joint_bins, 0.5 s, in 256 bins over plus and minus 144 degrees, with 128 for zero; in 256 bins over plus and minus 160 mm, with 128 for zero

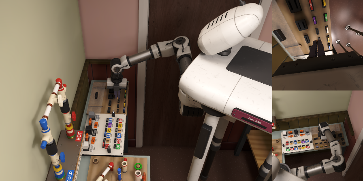R joints 59 103 -106 106 -81 71 100, 723 -73 68, 0 0 -100, -84 -55 -1, 4. Torso joints 618. Base. Camera -33 845 1156, 42 -62 -66, -82 -57 1

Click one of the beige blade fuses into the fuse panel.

122 131 130 137 129 128 143 0 128 128 128 128
